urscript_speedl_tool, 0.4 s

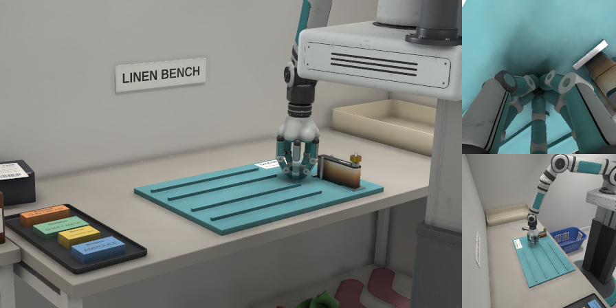R 183 564 1870, 0 100 0, 48 0 -88, 10, tips 0 -13 146, 12 -4 147, 8 10 147, -8 10 147, -12 -4 147. Camera 596, 1 27 96, 100 -3 0

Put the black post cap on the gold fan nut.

speedl(in_tool([0.079, 0.104, -0.144, 0.00, 0.00, 0.00]), a=5)
rq_move(255)
set_thumb([0.000, 0.000, 0.000])
set_index([0.000, 0.000, 0.000])
set_middle([0.000, 0.000, 0.000])
set_ring([0.000, 0.000, 0.000])
set_little([0.000, 0.000, 0.000])
